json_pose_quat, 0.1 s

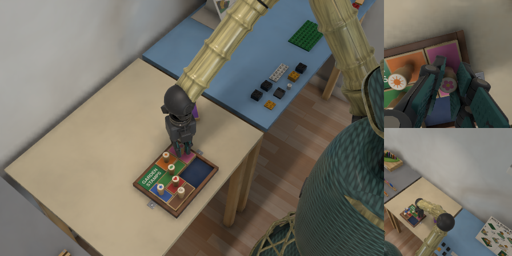R 589 19 59, -1 1 -100, -68 -74 0, 18. Camera 246 648 1170, 25 -52 -81, -90 -44 0
{"arm": {"position": [0.589, 0.019, 0.059], "rotation": [0.002, -0.932, 0.363, 0.004], "gripper": 0.018}}

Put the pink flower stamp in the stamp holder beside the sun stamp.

{"arm": {"position": [0.589, 0.018, 0.059], "rotation": [0.002, -0.932, 0.363, 0.003], "gripper": 0.028}}
